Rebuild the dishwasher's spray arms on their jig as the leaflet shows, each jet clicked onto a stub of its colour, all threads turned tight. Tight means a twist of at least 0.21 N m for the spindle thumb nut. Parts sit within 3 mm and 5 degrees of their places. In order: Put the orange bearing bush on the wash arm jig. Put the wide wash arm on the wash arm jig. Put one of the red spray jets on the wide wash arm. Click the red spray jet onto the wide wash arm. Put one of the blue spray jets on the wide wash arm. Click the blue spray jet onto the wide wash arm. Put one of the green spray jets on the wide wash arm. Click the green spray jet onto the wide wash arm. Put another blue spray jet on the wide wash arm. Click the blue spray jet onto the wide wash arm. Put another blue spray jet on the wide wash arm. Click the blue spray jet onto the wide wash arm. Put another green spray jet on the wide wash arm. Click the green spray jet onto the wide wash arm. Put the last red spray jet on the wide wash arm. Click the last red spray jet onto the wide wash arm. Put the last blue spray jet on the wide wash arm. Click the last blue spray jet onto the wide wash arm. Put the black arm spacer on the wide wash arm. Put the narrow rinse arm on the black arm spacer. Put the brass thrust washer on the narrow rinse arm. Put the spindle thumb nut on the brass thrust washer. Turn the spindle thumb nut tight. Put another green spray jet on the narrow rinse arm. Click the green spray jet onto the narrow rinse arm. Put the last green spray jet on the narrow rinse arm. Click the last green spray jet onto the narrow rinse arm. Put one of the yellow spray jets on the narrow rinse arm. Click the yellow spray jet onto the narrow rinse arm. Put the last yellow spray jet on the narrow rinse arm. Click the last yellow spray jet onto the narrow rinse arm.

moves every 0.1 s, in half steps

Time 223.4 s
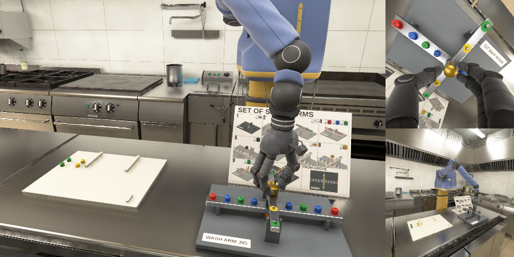C521 R561608422500600500408500460033t500471677i515527678m485527678e514450493

R503498504500408500500
R500496502500450500500
hold
hold
hold
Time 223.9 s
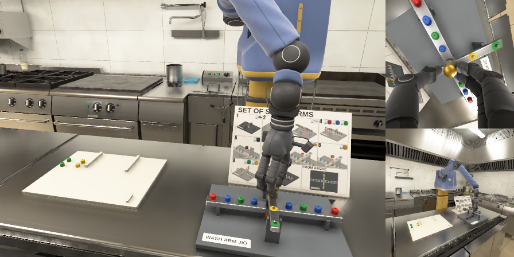C521 R561608422500600500433500426033t500471677i515527678m485527678e518446492

Rt500505500i500495500m500495500
R505498503500502500500e493518497
R505498503500506500500t500505500i500495500m500495500
R502498502500508500500t500499500i500495500m500495500
R502498502500516500500t500499500i500494500m500499500
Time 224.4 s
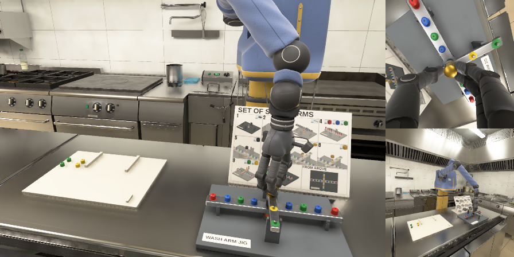C521 R561608422500600500429500429025t500474677i515521679m485522678e517447493

R502498502500526500500t500503499i500499499m500499499
R505498503500544500500t500507498i500497498m500496498
R505498503500560500500t500509498i500495498m500494498
R502496502500580500500t500506498i500495498
R502496502500596502500t500506498i500494498
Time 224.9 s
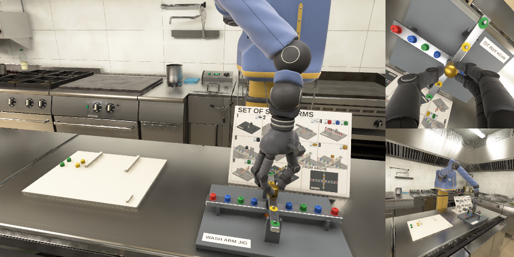C521 R562608422500600500403500477022t500477676i515521678m485522678e511453493

R502498502500604502500t500507498m500493498
R502498502498606500500i500493498m500493498
R502496502498606500500e472546503
R502498502500606500500t500508497
R502498502500606502500
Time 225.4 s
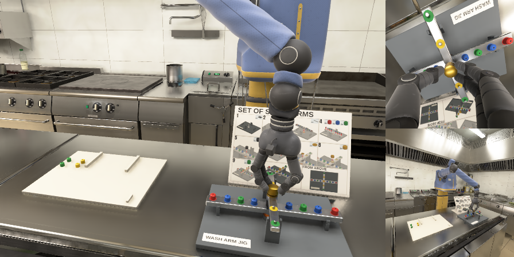C521 R561608421500600500427500568022t500477676i515520678m485522678e502464494

R503498504500606502500
R502498502500606500500
R503498504500604500500e484544503
R503498504500604500500
R502498502500606502500
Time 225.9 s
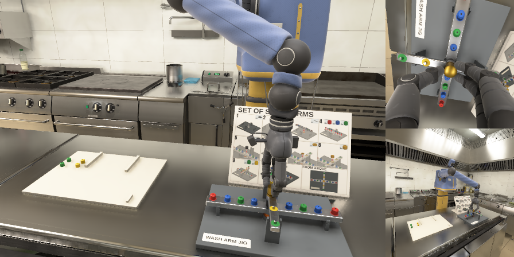C521 R561608421500600500516500599022t500476676i515520678m485521678e496475496

R505498503500604502500
R505498503500602500500e492536503
R503498504500600500500
R503498504500600502500
R505498503500600502500
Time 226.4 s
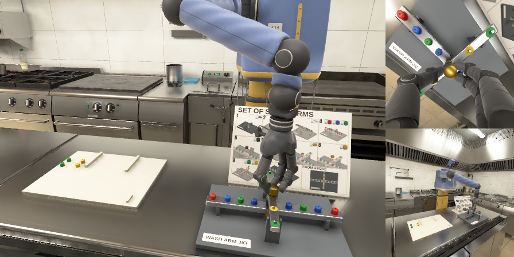C521 R561608421500600500589500545022t500476676i515520678m485521678e492485497

R505498503498600500500
R503498504498600500500e493536505
R503498504500600500500
R505498503500600500500e500532502
R505498503500600500500
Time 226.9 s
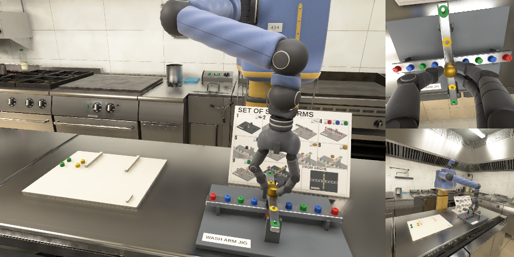C521 R561608422500600500589500455022t500476676i515520678m485521678e490494499

R505498503500602500500
R505498503500602500500e502530502
R505498503500600502500
R505498503500600502500
R505498503500600500500
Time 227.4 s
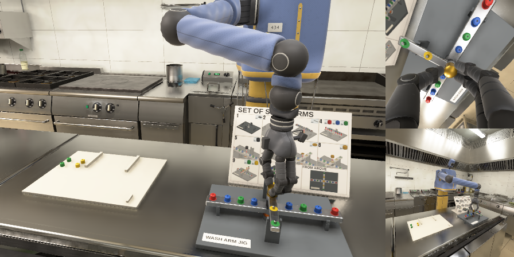C521 R561608422500600500517500401022t500476676i515520678m485521678e490501500

R505498503500600500500e504526501
R505498503500588500500
R505498503498552500500
hold
hold
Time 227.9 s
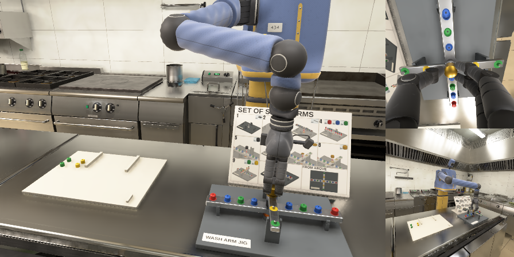C521 R561608422500600499466499406022t500477676i515520678m485522678e489505501

R503498504500496500500t500507498i500495498m500494498e507488493
R503498504500490500500t500503499i500498499m500497499e505478493
R502498502500476500500t500499500i500501500m500501500e507482493
R502498502500462500500t500498500i500501500m500502500
R502498502500436500500t500497500i500502500m500503500
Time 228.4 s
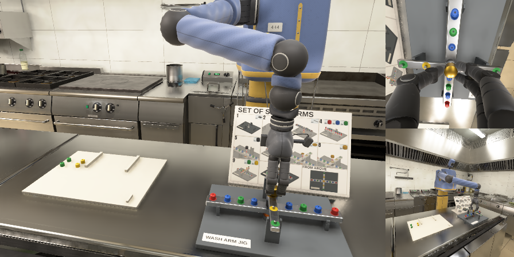C521 R561609422500600499487499401025t500475676i515522678m485524678e490501500

R500498502500412500500t500496500i500503500m500503500
R500496502500402500500t500497500
R500496502500402500500t500499500i500504500
R500494502500400500500m500501500e507474493
R502496502500400500500t500499500
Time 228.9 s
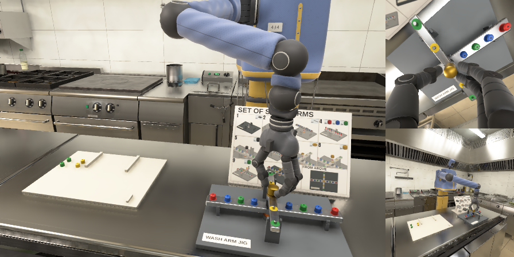C521 R561609422500600499564499423032t500472676i515526678m485526678e490496499

R502496500500400500500e512470490
R502498500500400500500
R502496500500402500500
R500496502500402500500
R502496500500400500500e514468489
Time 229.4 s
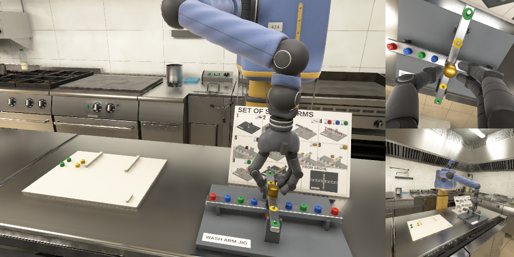C521 R561609422500600500600500504033t500471676i515527678m485527678e491488498

R502496500500400500500
R504496499500400500500
R502496502500400500500
R502498502500398500500e519466493
R504496499500396500500
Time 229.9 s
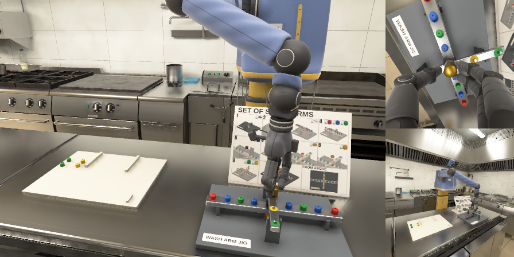C521 R561609421500600500555500583033t500471676i515527678m485527678e495478496

R504496501500396500500
R504494501500396500500
R503496504500396500500e523464492
R505498503500396500500
R504496501500396500500
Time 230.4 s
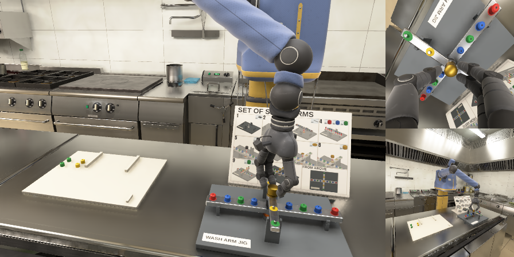C521 R561609421500600500453500588033t500471676i515527678m485527678e501467494

R503500504500396500500e531466492
R502494502500394500500
R505496503500392500500
R505496503500390498500
R503496504500390498500e539464493
